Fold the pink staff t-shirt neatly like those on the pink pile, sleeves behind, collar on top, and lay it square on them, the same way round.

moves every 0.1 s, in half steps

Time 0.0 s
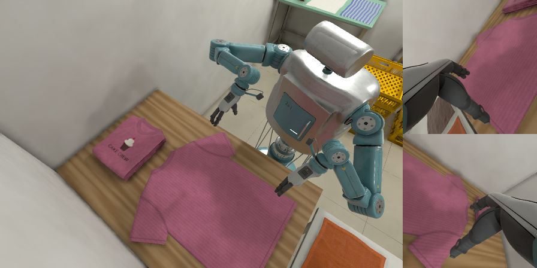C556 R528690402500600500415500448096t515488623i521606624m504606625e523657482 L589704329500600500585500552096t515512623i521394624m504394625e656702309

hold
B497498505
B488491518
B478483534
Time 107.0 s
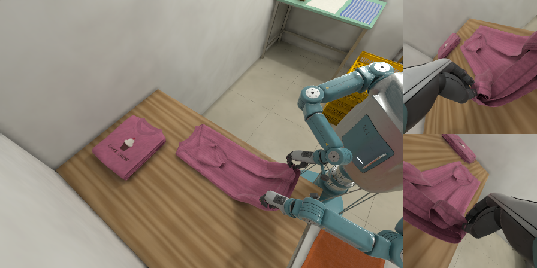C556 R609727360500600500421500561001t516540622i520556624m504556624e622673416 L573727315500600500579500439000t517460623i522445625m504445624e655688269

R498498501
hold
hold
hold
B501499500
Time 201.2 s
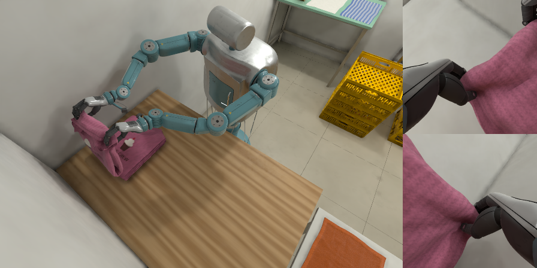C556 R363689402434546441466411470010t519538623i521563625m504563625e432672502 L405689368432545442534589530010t512462622i522438625m505436625e519691394

Re492508506 L500502500
R500500500
hold
hold
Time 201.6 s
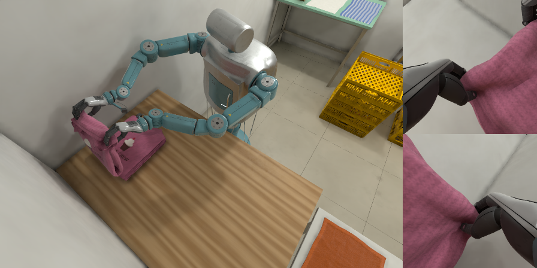C556 R363689402434546440466411470010t519538623i521563625m504563625e431673503 L405689369432545442534589530010t512462622i522438625m505436625e518692392

L500502500
R500502500
hold
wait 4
R499500498500498500500 L499500498500498500500
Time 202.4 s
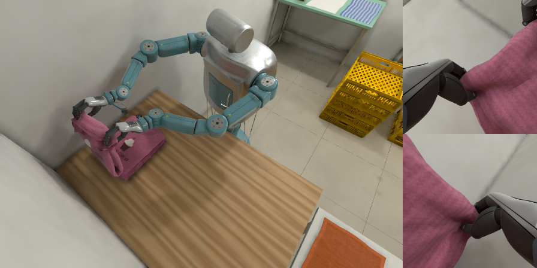C556 R363689402434546440466411470010t519538623i521563625m504563625e431673503 L405689368432545442534589530010t512462622i522438625m505436625e518692392

R498500497500496500500 L498500497
R495502494498492501500 L495502494500496500500
R494502492498490501500 L494502492500494500500
R493502491498488501500 L493502491500492500500
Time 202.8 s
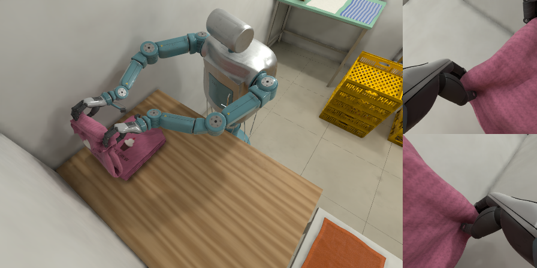C556 R362689400437545436468411468010t519538623i521563625m504563625e431675502 L404689367435545439533589531010t512462622i522438625m505436625e517692394

R494500489500488500500 L493502488500492500500
R493502488500486500500 L493504488500492500500e485486517
R491502489498486501500 L491504489500492500500e485480520
R491504492500488503500 L491502489500494500500
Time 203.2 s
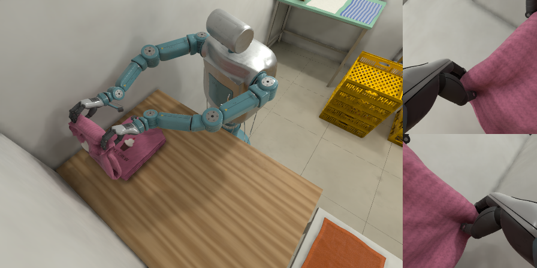C556 R361690398444545430472411465010t519538623i521563625m504563625e432678500 L402690364438546436531589533010t512462622i522438625m505436625e513689398

R494502492500490500500e507518487 L494500492500494500500
R496500495500492500500e507518489 L497500492
R496502498e505516491 L496500495500496500500
R499500498e503508495
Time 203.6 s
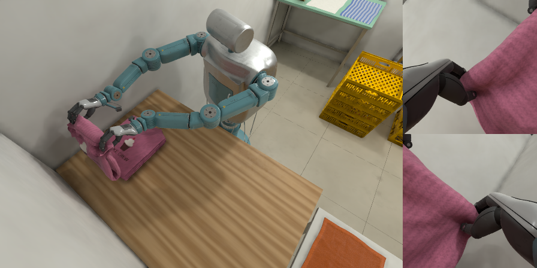C556 R360690397447545428473411464010t519538623i521563625m504563625e433682497 L401690363440546434531589534010t512462622i522438625m505436625e511688402

R502502499500498500500e500504500
Le502494496
hold
hold
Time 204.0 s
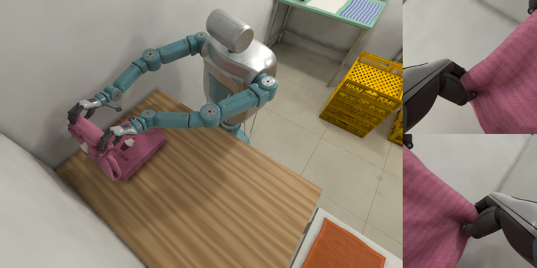C556 R360690396447545428473411464010t519538623i521563625m504563625e433682497 L401690363440546434531589534010t512462622i522438625m505436625e511687402

hold
R500500500 B501500500
B509497503
B522492507
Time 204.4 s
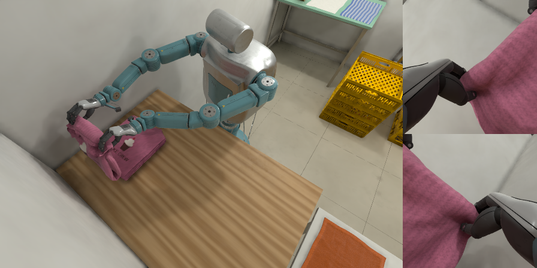C556 R359689395448545427474410464010t519538623i521563625m504563625e432682496 L400689361441545433530589534010t512462622i522438625m505436625e510687402

B531489509
B530490508
B518494505
hold
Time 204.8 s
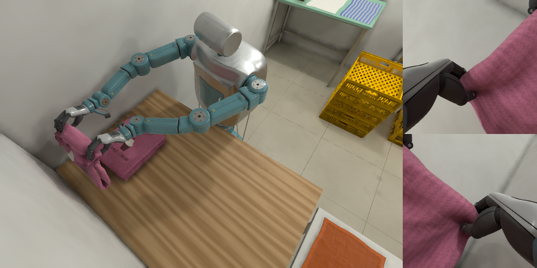C556 R349691386449545426474411463010t519538623i521563625m504562625e421682488 L391691353443546432530589535010t512462622i522438624m505436625e500687396

hold
hold
hold
hold
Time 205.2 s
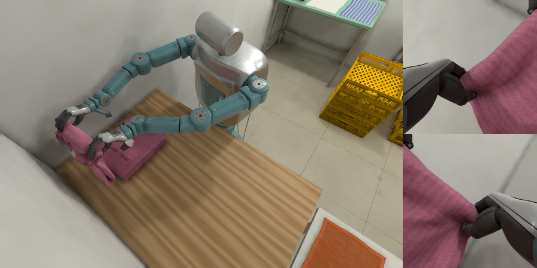C556 R350691387449545426474411463010t519538623i521563625m504562625e421682489 L392690354442546432530589535010t512462622i522438624m505436625e501687397

hold
hold
hold
hold
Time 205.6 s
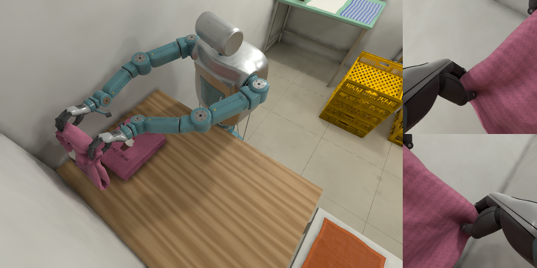C556 R350690387449545426474411463010t519538623i521563625m504562625e421682489 L392690354442546432530589535010t512462622i522438624m505436625e501687397

hold
hold
hold
hold
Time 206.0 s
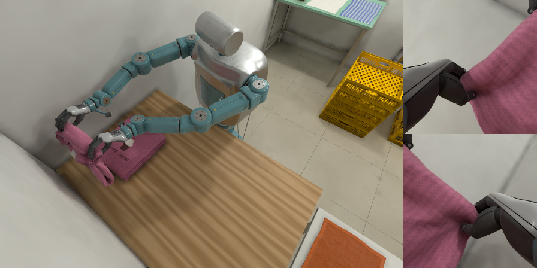C556 R350690387449545426474411463010t519538623i521563625m504562625e421682489 L392690354442546432530589535010t512462622i522438624m505436625e501687397

hold
hold
hold
hold
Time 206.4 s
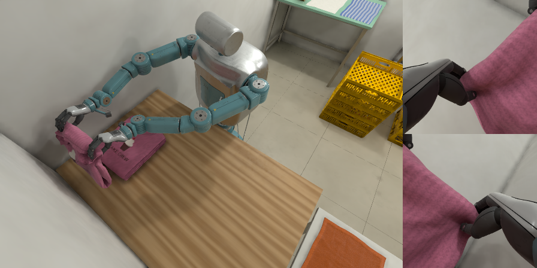C556 R350690387449545426474411463010t519538623i521563625m504562625e421682489 L392690354442546432530589535010t512462622i522438624m505436625e501687397

hold
hold
hold
hold
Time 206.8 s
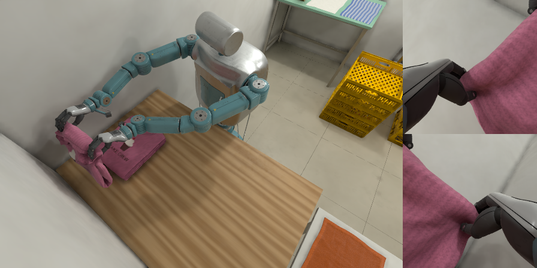C556 R350690387449545426474411463010t519538623i521563625m504562625e421682489 L392690354442546432530589535010t512462622i522438624m505436625e501687397

hold
hold
hold
hold
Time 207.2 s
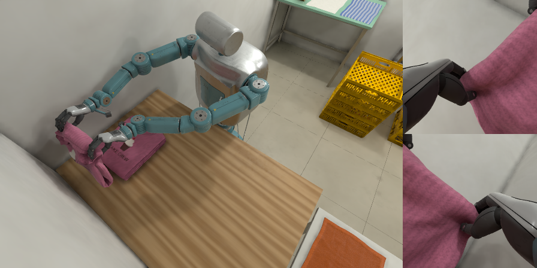C556 R350690387449545426474411463010t519538623i521563625m504562625e421682489 L392690354442546432530589535010t512462622i522438624m505436625e501687397

hold
hold
hold
hold
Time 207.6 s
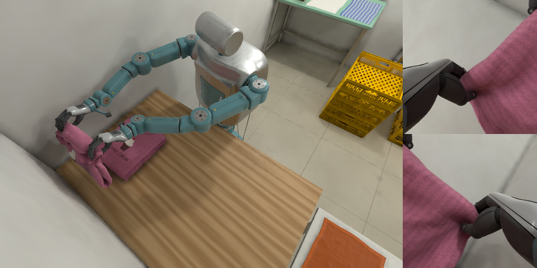C556 R350690387449545426474411463010t519538623i521563625m504562625e421682489 L392690354442546432530589535010t512462622i522438624m505436625e501687397

R500500500
R500504500 L500504500
R501508502 L501510502
R501514502 L501516502
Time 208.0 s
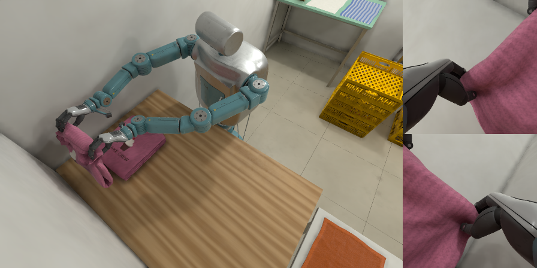C556 R350691387449545426474411463010t519538623i521563625m504562625e421683489 L392692354442546432530589535010t512462622i522438624m505436625e501687397

R501520502500502500500 L501520502500498500500
R503526500 L501526502
R501528502500502500500 L501528502500498500500
R501528502 L503528500
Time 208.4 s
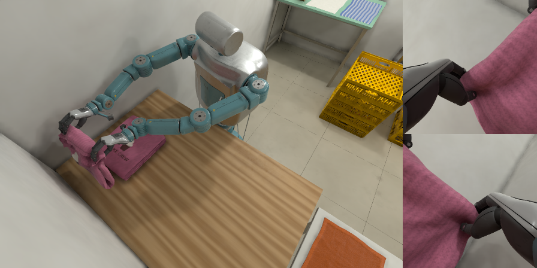C556 R350697387448545427474411463010t519538623i521563625m504562625e422686488 L393697354443546432529589535010t512462622i522438624m505436625e500690398

R501530502500502500500 L501528502498498501500
R501526502 L501528502
R501522502 L501524502500498500500
R503516500 L501516502
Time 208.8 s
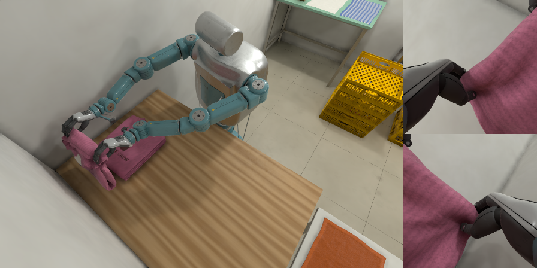C556 R350702387448545428473411464010t519538623i521563625m504562625e422689488 L393702355444545431529589535010t512462622i522438624m505436625e500693401

R502512499500502500500 L501512502500498500500
R500506500
hold
hold
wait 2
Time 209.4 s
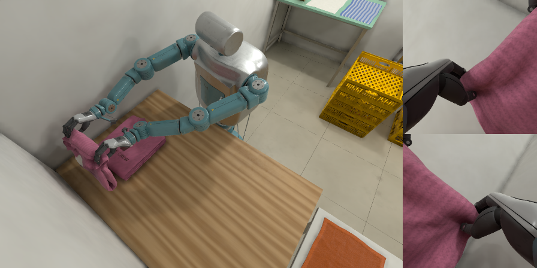C556 R350704387447545428473411464010t519538623i521563625m504562625e423690487 L393704355444545430529589535010t512462622i522438624m505436625e499693403

B495499500
B483497500
B469494500
B462492500
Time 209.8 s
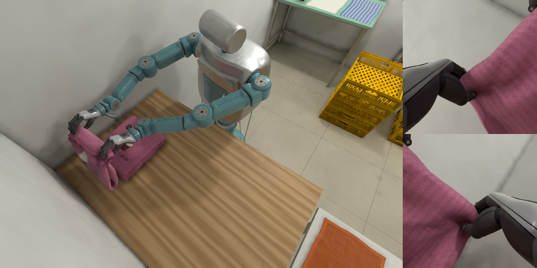C556 R356704394447545428473411464010t519538623i521563625m504562625e427690493 L399704362444545430529589535010t512462622i522438624m505436625e504693408

B465492500
B478495500
hold
hold
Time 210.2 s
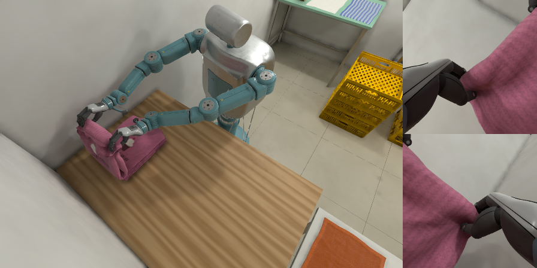C556 R361703401447545428473411464010t519538623i521563625m504562625e434690502 L404703369444545430529589535010t512462622i522438624m505436625e510693417

hold
hold
hold
hold
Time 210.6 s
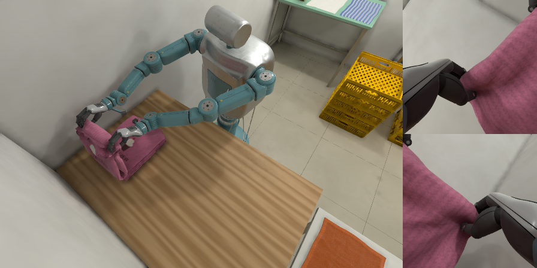C556 R361703401447545428473411464010t519538623i521563625m504562625e433690501 L404703368444545430529589535010t512462622i522438624m505436625e510693416

hold
hold
L501500502
hold
L500500500
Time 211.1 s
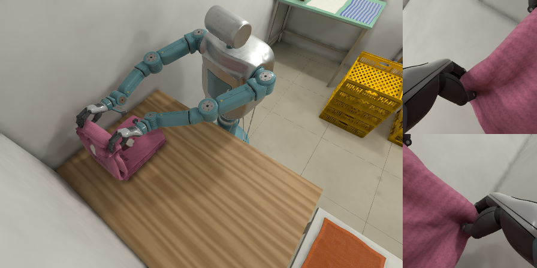C556 R361704401447545428473411464010t519538623i521563625m504562625e433690501 L404704369444545430529589535010t512462622i522438624m505436625e510693416

hold
hold
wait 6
R501504502500502500500 L501504502
R504510505500504500500 L504510505
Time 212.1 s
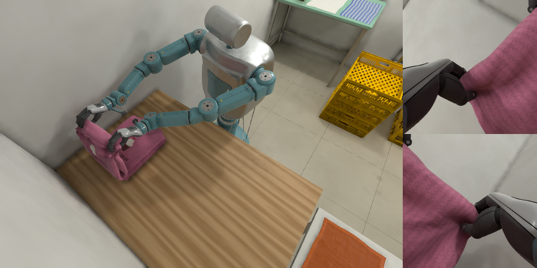C556 R361704401447545429473411464010t519538623i521563625m504562625e433690501 L404704369444545430529589535010t512462622i522438624m505436625e510693416

R508518507500506500500 L507518505500502500500
R509522508500506500500 L509522508
R509528511500508500500 L509528511500502500500
R510532513500510500500 L510532513500504500500
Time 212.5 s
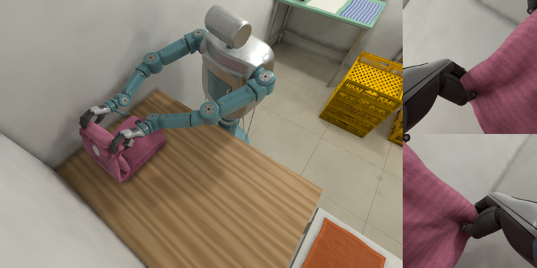C556 R362709403443545431471411465010t519538623i521563625m504562625e432693505 L405709370444546431529589535010t512462622i522438624m505436625e512696414

R513532513500512500500 L510532513
R513532513501512502500 L511534511500502500500
R511532511501512502500 L510532513500502500500
R511532511500510500500 L510534513501504502500
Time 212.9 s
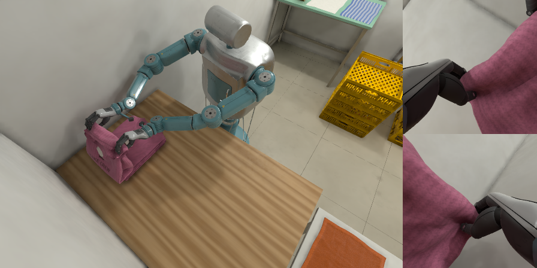C556 R365716406437546437468411467010t519538623i521563625m504563625e432698507 L407716373442546432530589534010t512462622i522438624m505436625e514701412

R510530510500510500500 L509530511
R509526511500510500500 L510526510500502500500
R506520508 L506520508
R504514505500504500500 L504514505500502500500
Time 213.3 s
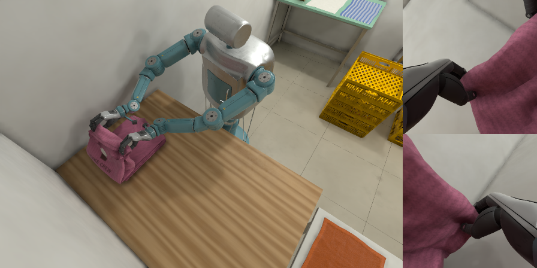C556 R367721408434546441466411470010t519538623i521563625m504563625e433701508 L409721375441546434530589534010t512462622i522438624m505436625e516704411

R501506502
hold
hold
hold
B497499500
